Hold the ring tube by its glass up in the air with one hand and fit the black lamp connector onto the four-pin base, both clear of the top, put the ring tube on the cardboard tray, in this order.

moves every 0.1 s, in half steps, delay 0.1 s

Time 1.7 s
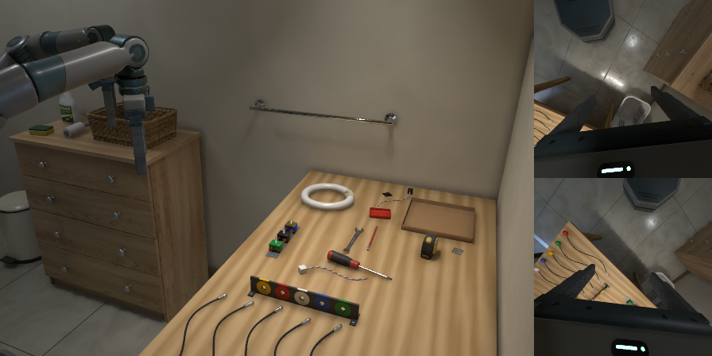C524 R424606516500600500475500597128e360557461 L372612626500600500475500597128e293560655

hold
hold
R497498499
hold
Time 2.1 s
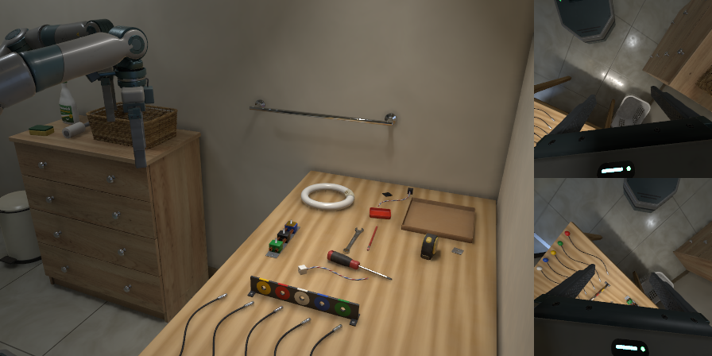C524 R424603515500600500475500597128e360553461 L372608626500600500475500597128e293555655

hold
hold
hold
B503499501
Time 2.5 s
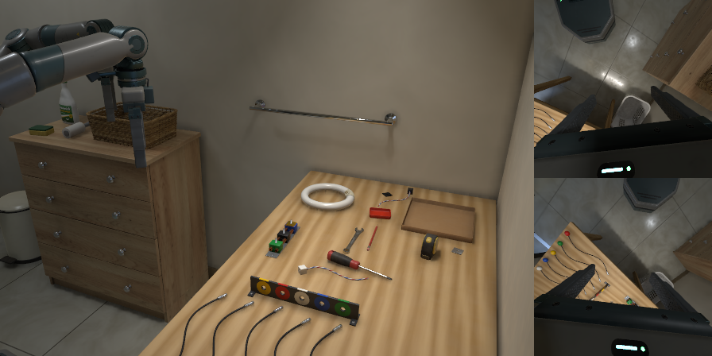C524 R424603516500600500475500597128e360553461 L372608626500600500475500597128e293555655

B507498503
B510497504
L502500499 B514497505
B518496506
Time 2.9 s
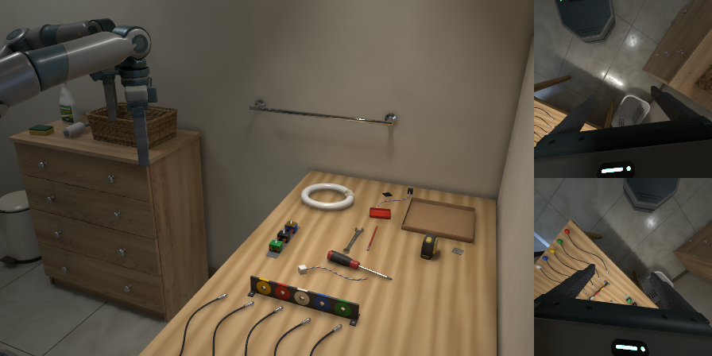C524 R426603517500600500475500597128e363553462 L373608627500600500475500597128e294555656

B521495508
B525494510
B528493511
B531492512
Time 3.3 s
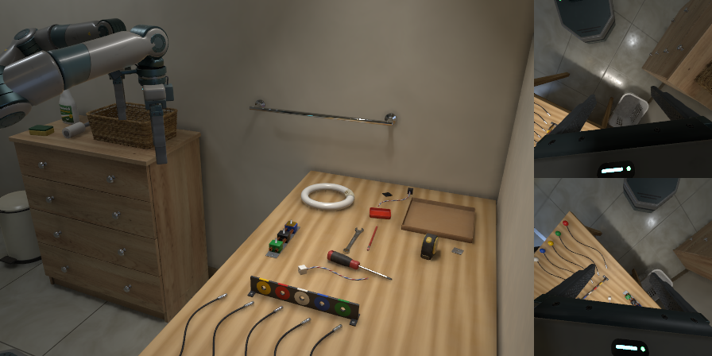C524 R436603522500600500472500596128e374553465 L380608631500600500472500596128e301555657

B534491513
B538490514
B541490515
B543490516
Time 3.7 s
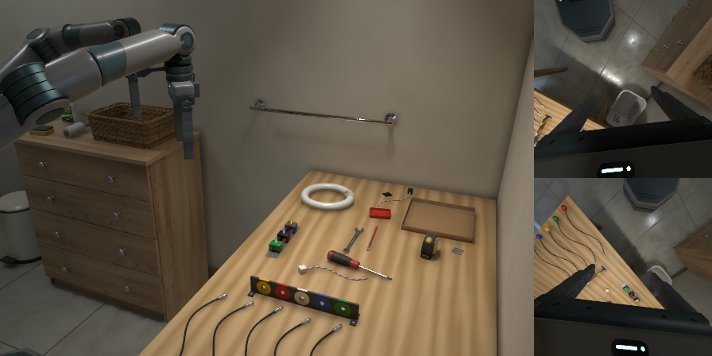C524 R451603529500600500469500595128e392553470 L391608636500600500469500595128e310555660

B545489517
B547488518
B549488519
B551488519
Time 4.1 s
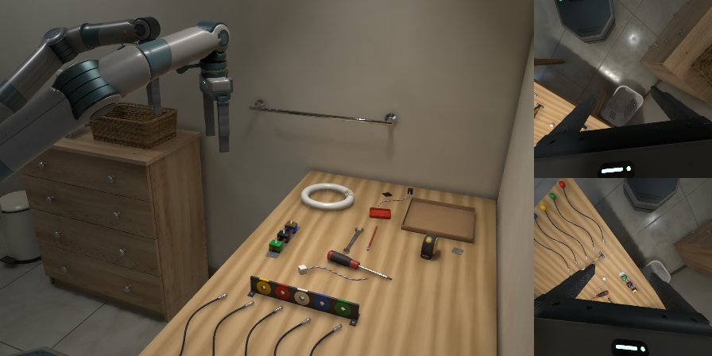C524 R470603541500600500464500593128e414553479 L405608644500600500464500593128e323555664

B553487520
B554487521
B555487521
B556487521
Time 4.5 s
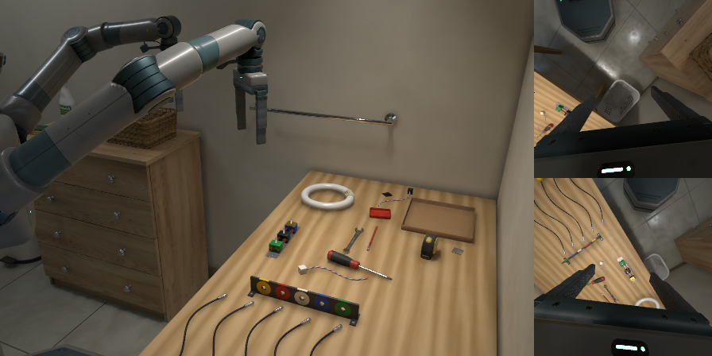C524 R493603556500600500458500591128e440553490 L421608655500600500458500591128e338555669

B556486521
B556486521
B557487522
B557487522
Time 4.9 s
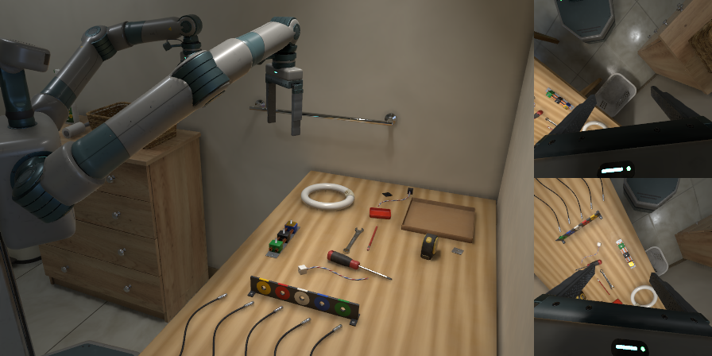C524 R515603573500600500452500588128e467553504 L437608667500600500452500588128e353555676

B556486521
B555486521
B554487520
B553488520
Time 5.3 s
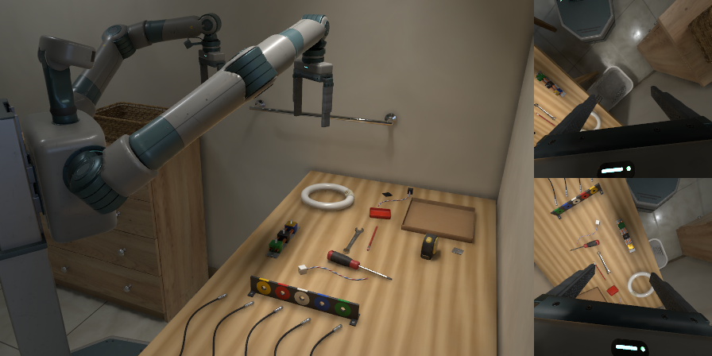C524 R537603592500600500446500584128e493553520 L453608681500600500446500584128e368555684

B552488520
B550488519
B548488518
B546489517
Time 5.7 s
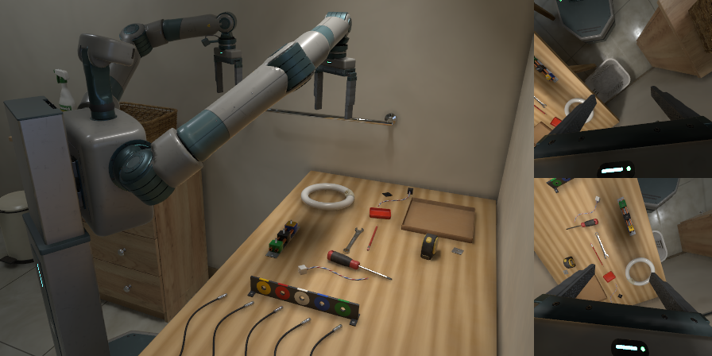C524 R555603610500600500441500581128e516553536 L466608694500600500441500581128e382555692

B543489516
B540490515
B538490515
B536491514
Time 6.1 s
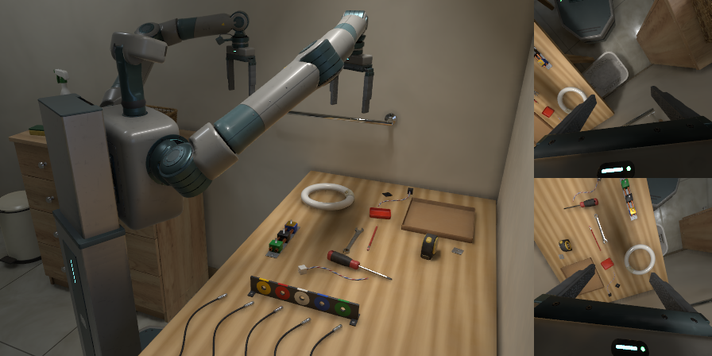C524 R572603628500600500437500578128e539553553 L478608707500600500437500578128e395555701

B532492512
B529493511
B526494510
B522495509
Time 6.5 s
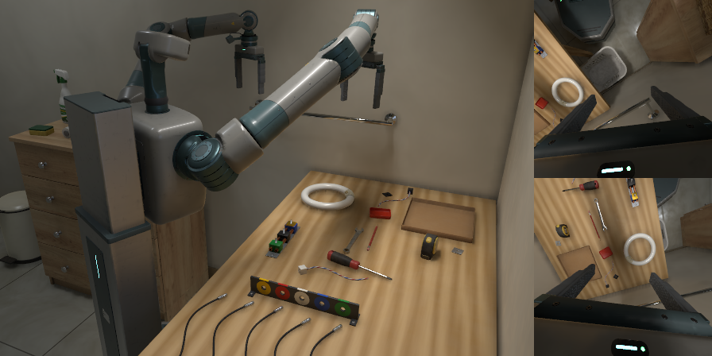C524 R581603639500600500434500575128e549553562 L484608715500600500434500575128e400555705

B518495507
B515496505
B511497504
B507498503
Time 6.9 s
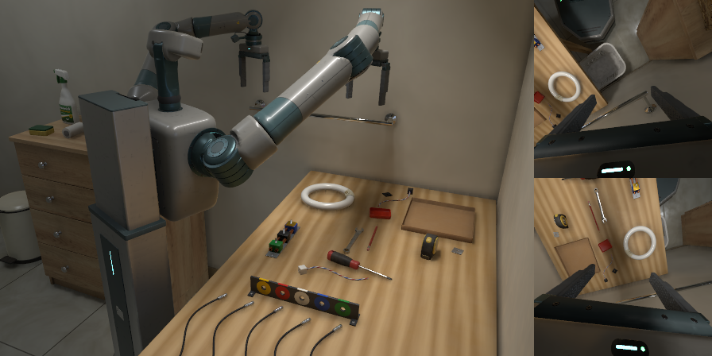C524 R586603647500600500433500574128e556552568 L488608720500600500433500574128e405555709

B504499502
hold
hold
hold
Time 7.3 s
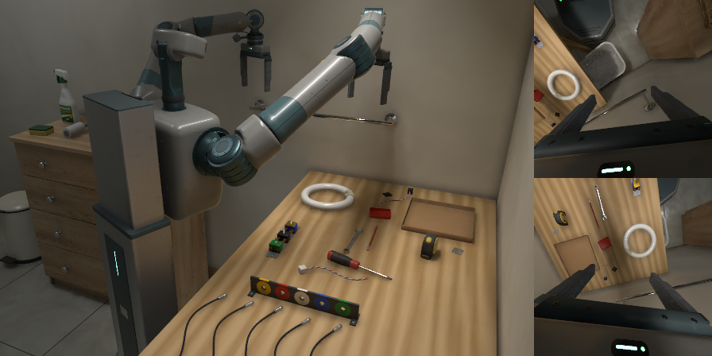C524 R588603649500600500432500574128e558552570 L489608722500600500432500574128e406555710

hold
R501500497500502500460 L501500497500498500460
R503508498502508499460 L499504491501494502460
R509516499504516500460 L497510483500488504460
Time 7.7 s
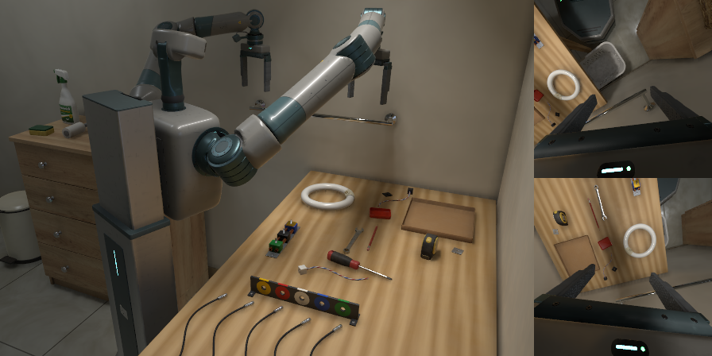C524 R588603649500600500432500574128e558553571 L489608722500600500432500573110e406555710

R518528498506526499460 L497518472500478507460
R526538500509536499460 L498526462500470512461
R529546501511542498477 L497530457501464513500
R529548501511544498500 L497532457501464513500
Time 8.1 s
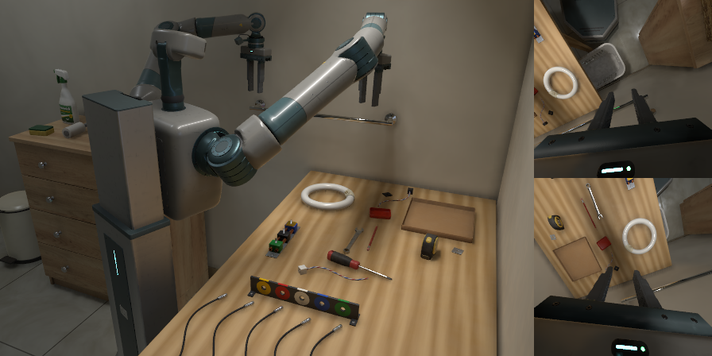C524 R590607649501600503443498582048e560554568 L489611718496600500424497565040e407555709

R527546502512544500500 L497532457503464512500
R527546502512544500500 L495532456503464512500e529490489
R529546501512544500500 L495532456503462512500e529488487
R529546501513544502500 L497530457503462512500
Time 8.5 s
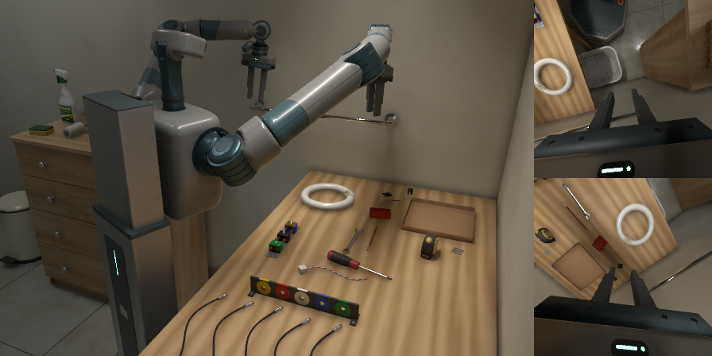C524 R596617650503600509471492595036e565558564 L488618710487599499411489544040e412552707

R529546501511544503500e514518492 L496532455506464513500
R528548504511544503500e513518494 L497532457506464513500
R528546504512544504500e513518494 L496532458506464513500
R528546504514544503500e515522491 L495530461507464512500
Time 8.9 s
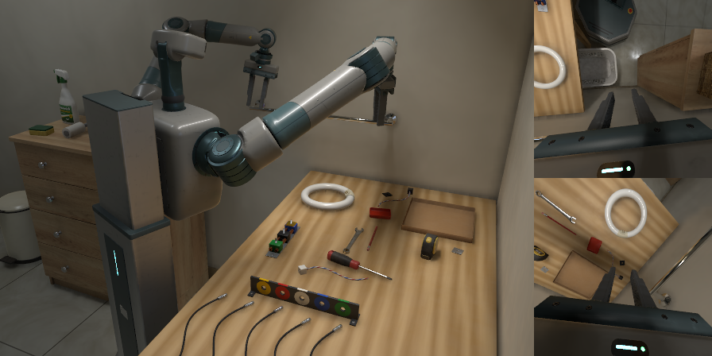C524 R601625651505599514494486599036e566559562 L488623703480598499405481525040e416551705

R529546501514544503500e522532489 L497520472510456508500
R527546502512542504500e523540488 L498508482512448504500
R527546502513542506500e524540490 L499500494515436502500e510494494
R528546504513542506500 L499498498517426501500e506500499
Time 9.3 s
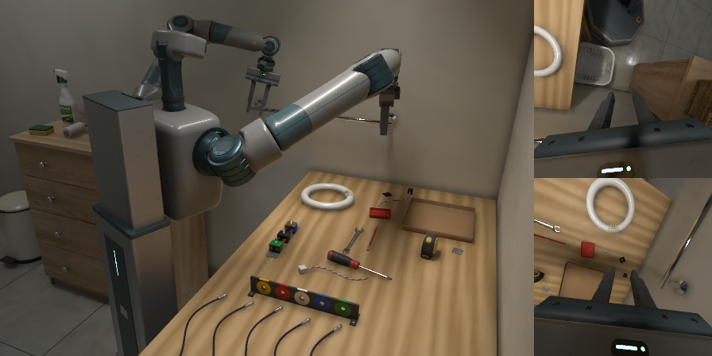C524 R606633652507598520521479596036e570564559 L488628698475597498403475499040e420549703

R528546504514544508500 L497498499520418502500
R528546504514544508500 L497498499522416501500e504506502
R527544502514542508500e519538493 L497498499522416501500
R527546502514542508500e521546492 L497498499522416501500e504514510
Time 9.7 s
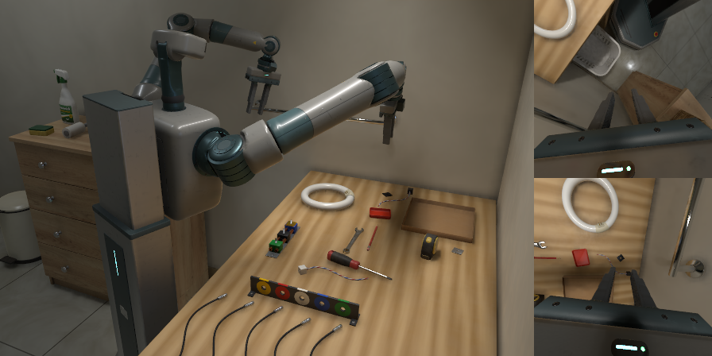C524 R612642653508596526546473585036e573569557 L488627698475597498415477452040e420548702

R526546505515542509500 L499498498523416503500
R530546503515542509500 L499498498523416503500e508510505
R528546504515542509500 L499498498523416503500e507506503
R527546502513540511500 L497498499522416501500
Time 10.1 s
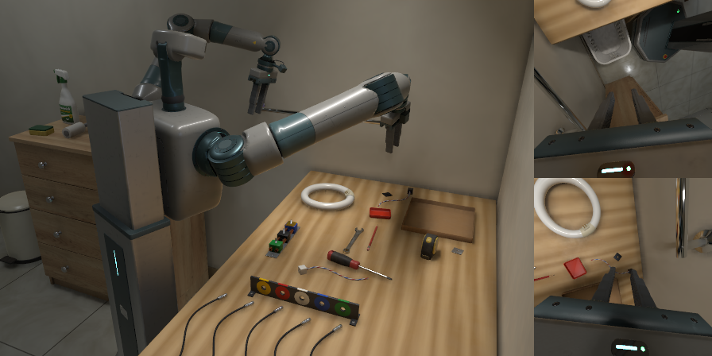C524 R617650653510594531567470568036e576575554 L488627698475597498451485414040e420548702

R527546502515540512500 L497500499522416501500e505504504
R528544504515540512500 L497498499522416501500
R528546504517542513500 L499498498522416501500e507506503
R528544504517540513500e513544499 L499498498522416501500e507504500
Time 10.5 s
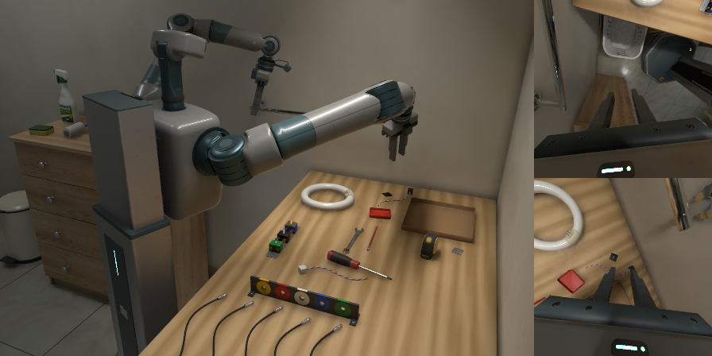C524 R622659654512592536584471546036e578580553 L488627698475597498499498400040e420548702

R527546502516540514500e515554498 L497498499522416501500
R528544504516540514500 L497498499522416501500e505506501
R528546504517540516500 L499498498523416503500
R528544504517540516500 L497500499520416502500e508514509
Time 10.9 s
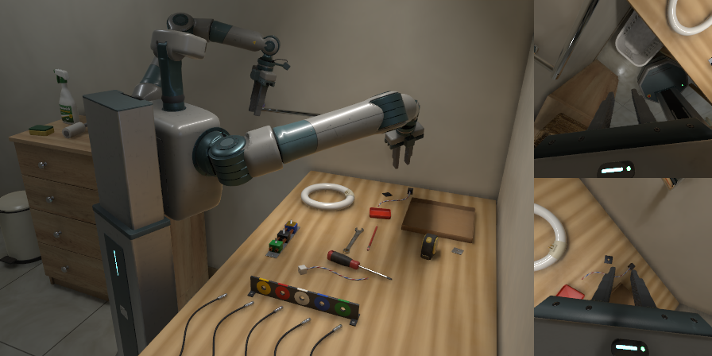C524 R627667655514590542595476521036e580587552 L488627698475597498549511413040e420547702

R527544502517540516500 L497498499520416502500
R527544502517538516500 L497498499522416501500e506508506
R527546502518538517500 L496498498523416503500e508506502
R527546502518536517500 L498498497523418503500
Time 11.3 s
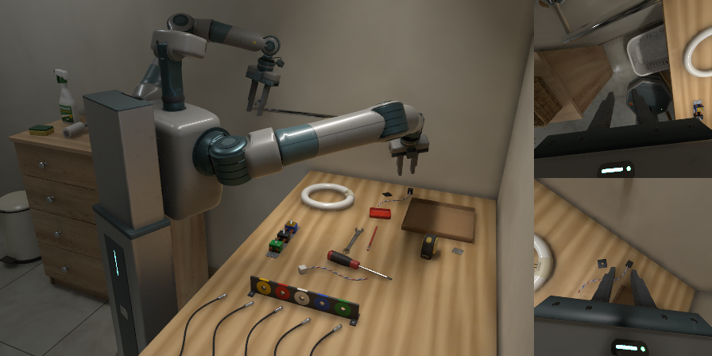C524 R633675656516587547599485496036e581593552 L488627698475597498584520450040e420548702

R525538503515532517500 L497500499518428503500e507508503
R518530503513526513500 L497498499514440501500e506510506
R513520502510520508500 L497498499512456500500
R505514501506514506500 L497498499507468500500
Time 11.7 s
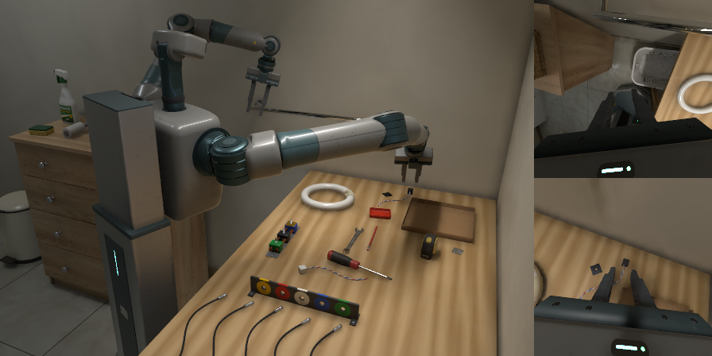C524 R638683656516584552597496475036e582600553 L488627698475597498597525494040e420548702

R504506500504508502500 L497498499505482501500
R502502499503504501500 L499498498503490501500
R500500500501502502500
hold
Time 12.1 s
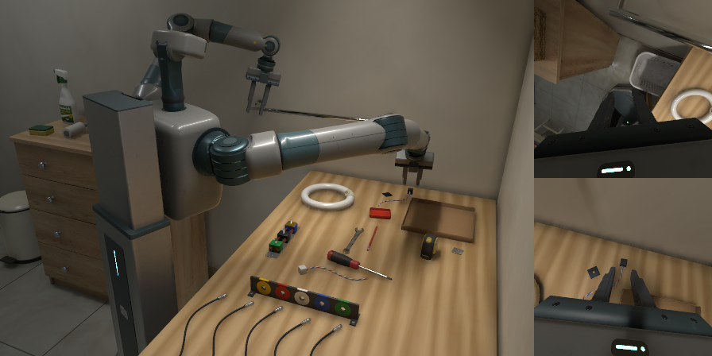C524 R639685657518583553595500469036e583602553 L488627698475597498596525510040e420548702

hold
hold
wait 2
R495496499 L496498500
R495494499 L495498499
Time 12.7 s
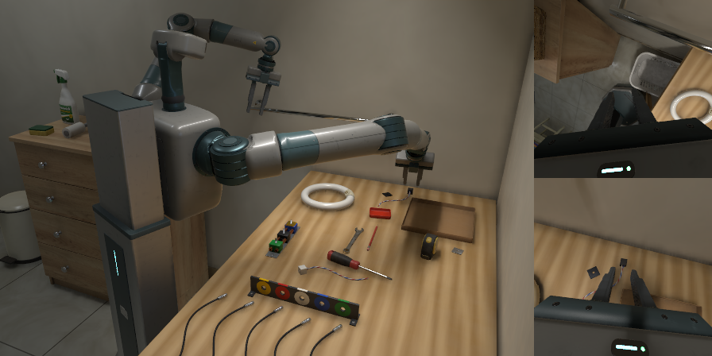C524 R639685657517583553595500469036e582602553 L488627698475597498596525510040e420548702

R495494499
hold
hold
hold
R500510507500502500500
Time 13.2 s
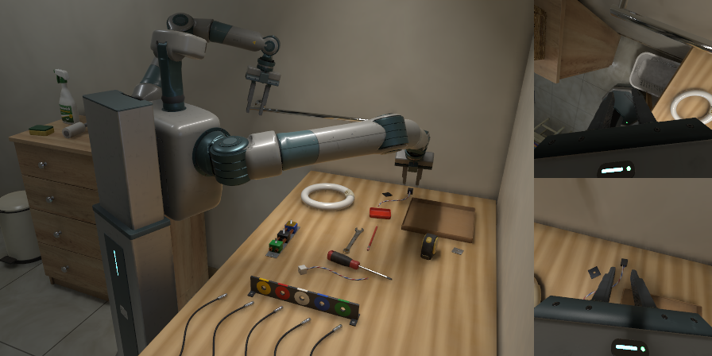C524 R639685657517583553595500469036e582601553 L488627698475597498596525510040e420548702

R503524517500506500500
R506544529500508500500 L497498499
R511556538501508497500
R510558536501506497500
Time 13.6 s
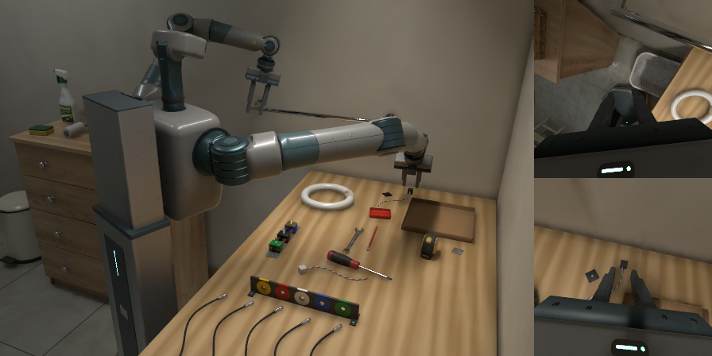C524 R640690660519583552594501466036e582604556 L488627698475597498596525510040e420548702

R509548530
R507532519
R504520514500502500500
R502510508
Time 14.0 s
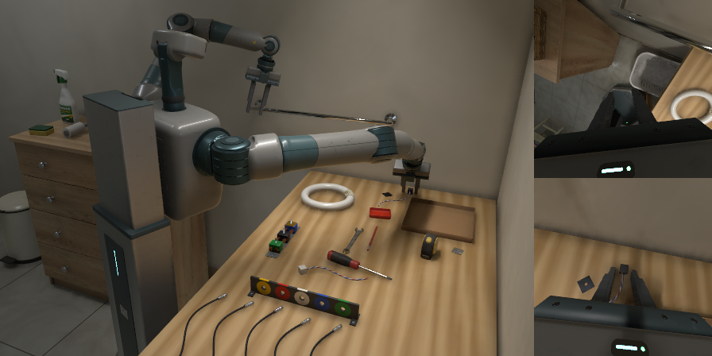C524 R642699665520583552593500464036e580613565 L488627698475597498596525510040e420548702

hold
R498500501
hold
hold
R496498498500500500464
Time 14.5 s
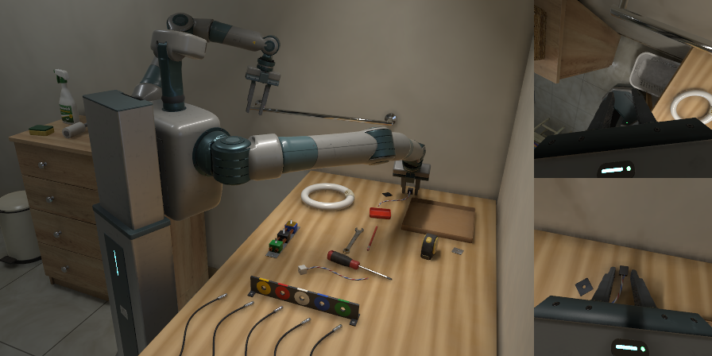C524 R642700666520583552593500463036e579615567 L487627698475597498596525510040e420548702

hold
hold
hold
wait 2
R495478491
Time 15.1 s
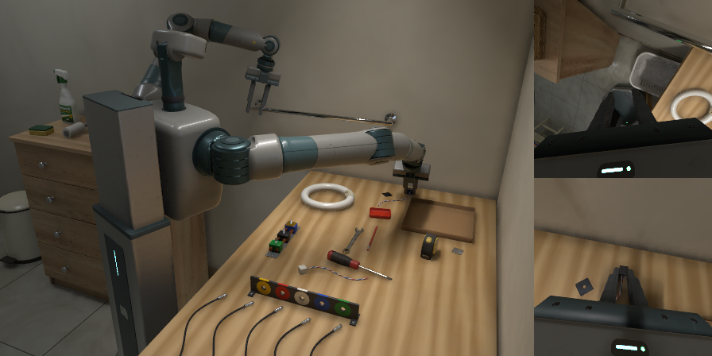C524 R642700666520583552593500463019e579615567 L487627698475597498596525510040e420548702

R493454485
R490418476
R484394470
R475382463500498500500
